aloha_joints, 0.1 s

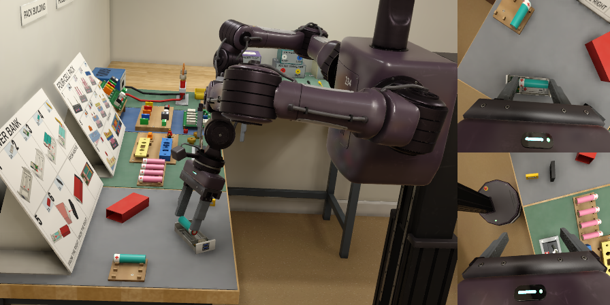R joints 120 88 -112 123 -84 17 -134, 372 -317 132, 5 29 -96, 99 -16 0, 110. L joints 99 9 -108 102 -83 -11 29, 459 29 54, 29 17 -94, 46 -89 -2, 64. Torso joints 747. Base. Camera 479 1108 639, -9 -93 -36, -100 6 7
[1.733, 0.164, -1.880, 1.773, -1.440, -0.193, 0.508, 0.58, 2.087, 1.542, -1.948, 2.151, -1.465, 0.292, -2.334, 1.00, 0.747, 0.000, 0.000, 0.000]

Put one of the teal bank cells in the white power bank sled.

[1.741, 0.163, -1.890, 1.776, -1.431, -0.187, 0.512, 0.49, 2.087, 1.543, -1.948, 2.151, -1.466, 0.292, -2.335, 1.00, 0.747, 0.000, 0.000, 0.000]
